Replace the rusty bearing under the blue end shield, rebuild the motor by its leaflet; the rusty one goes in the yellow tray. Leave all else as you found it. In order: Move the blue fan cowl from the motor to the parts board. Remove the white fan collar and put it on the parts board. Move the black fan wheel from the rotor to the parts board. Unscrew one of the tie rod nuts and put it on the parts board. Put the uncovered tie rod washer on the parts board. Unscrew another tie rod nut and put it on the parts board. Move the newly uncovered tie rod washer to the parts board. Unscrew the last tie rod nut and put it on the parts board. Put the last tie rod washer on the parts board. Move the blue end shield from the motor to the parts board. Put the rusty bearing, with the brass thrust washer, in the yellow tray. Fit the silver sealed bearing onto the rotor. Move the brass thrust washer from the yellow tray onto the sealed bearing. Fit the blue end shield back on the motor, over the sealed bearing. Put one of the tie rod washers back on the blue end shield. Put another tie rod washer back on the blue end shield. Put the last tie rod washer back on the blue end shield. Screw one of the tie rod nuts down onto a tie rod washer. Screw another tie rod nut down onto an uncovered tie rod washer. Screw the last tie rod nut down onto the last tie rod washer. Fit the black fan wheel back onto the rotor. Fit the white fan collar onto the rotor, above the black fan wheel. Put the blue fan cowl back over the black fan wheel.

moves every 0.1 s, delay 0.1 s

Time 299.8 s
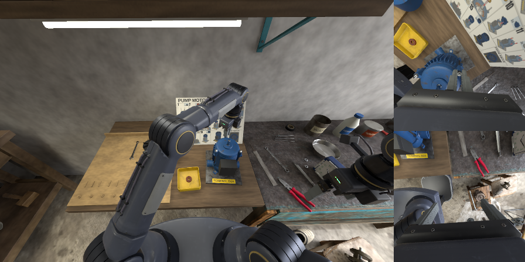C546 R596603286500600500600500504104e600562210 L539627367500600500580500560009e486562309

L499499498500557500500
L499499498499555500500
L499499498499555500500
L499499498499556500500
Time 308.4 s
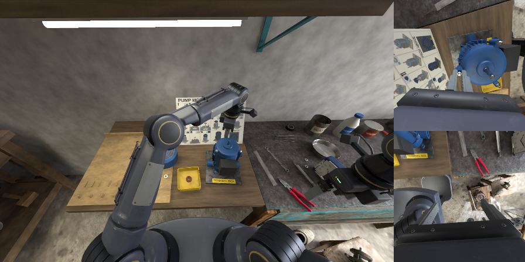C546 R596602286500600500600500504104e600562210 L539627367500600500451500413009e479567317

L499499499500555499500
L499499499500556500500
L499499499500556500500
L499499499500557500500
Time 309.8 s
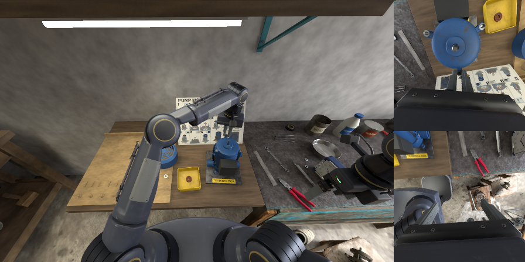C546 R596602286500600500600500504104e600562210 L539627367500600499403500524017e477571320

hold
L498498498501500500503
L498488498501499500500
L493479499500495500500
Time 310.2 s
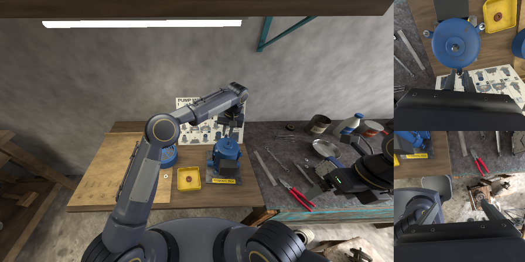C546 R596602286500600500600500504104e600562210 L539625367499600500403499523018e476570320

L476481497500480499500
L455491496500463500500
L442498495500454500500
L441501495500452500500
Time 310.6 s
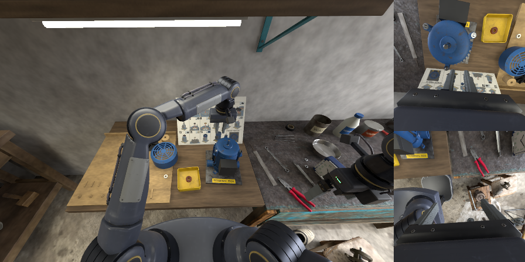C546 R596602286500600500600500504104e600562210 L524620366500600500402500479021e462560317

L442504495500452500500
L444508495499451500500
L443512495499450500500
L443514494500451500500
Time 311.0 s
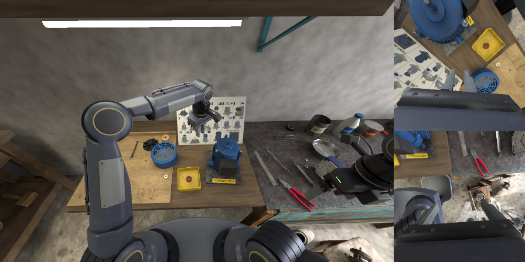C546 R596602286500600500600500504104e600562210 L501624364500600500439500421021e446552309

L443516495500451500500
L443517495500451500500
L444518495499451500500
L446517495500452500500
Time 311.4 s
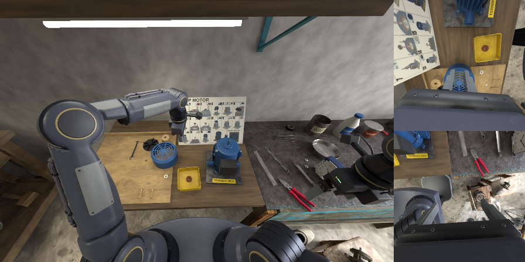C546 R596602286500600500600500504104e600562210 L478631362501600500504500400021e436547301

L445518495500451501500
L445517495500452501500
L445517495500452500500
L445518495500451500500
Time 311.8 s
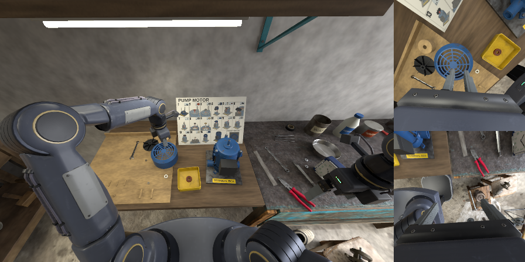C546 R596602286500600500600500504104e600562210 L455639361500600500568500427021e431544295

L445519495500452500500
L446521496500453500500
L454528496500459500500
L462538496500466500500
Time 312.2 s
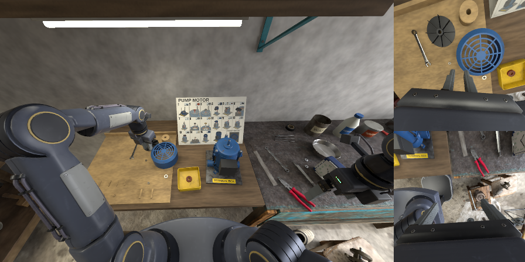C546 R596602286500600500600500504104e600562210 L434648359500600500599500484021e427545295

L477542497500480500500
L489542499500491500500
L497533499
L500523499e497511512
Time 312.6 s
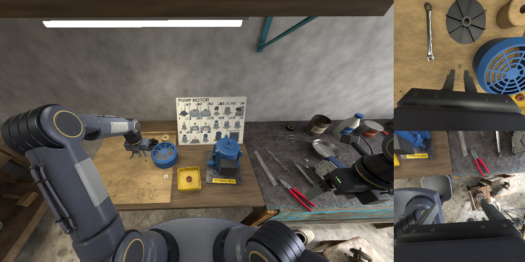C546 R596602286500600500600500504104e600562210 L427665358500600500600500503021e426551303

L500511499e497506506
Le499502502
hold
hold
hold
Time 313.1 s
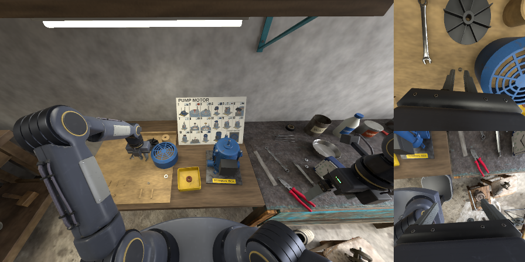C546 R596602286500600500600500504104e600562210 L427668358500600500600500503021e425553304

hold
hold
L501499499
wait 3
L500508500500499500500
